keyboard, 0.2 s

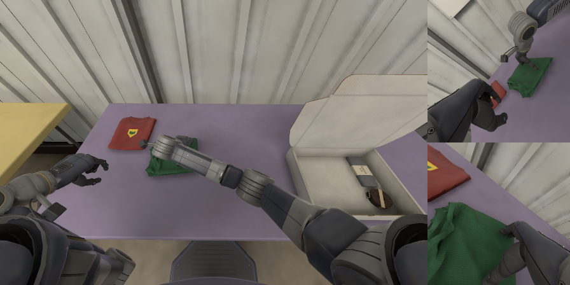R -150 602 404, 0 100 1, 15 -1 99, 96, tips 15 -13 123, 21 101 126, 4 106 126, -12 107 122, -28 104 102. L -371 464 228, 0 97 26, -34 24 -91, 13, tips 15 -27 124, 15 -67 125, 6 -44 74, -10 -40 66, -22 -39 60. Base. Camera 641, 0 79 61, 100 0 0

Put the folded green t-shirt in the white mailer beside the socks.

R> a2 f8 w1
